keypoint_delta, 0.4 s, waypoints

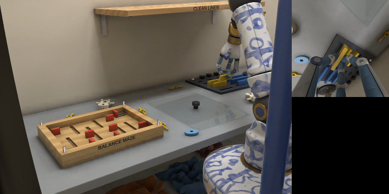R 341 352 1344, -14 97 21, -52 -25 82, 5, tips 0 -14 147, 7 6 144, -5 6 145. Base. Camera 433, -1 32 95, 100 3 0

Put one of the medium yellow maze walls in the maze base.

R418479425506500498502504482t500518490i489487491m511484489 B500500500
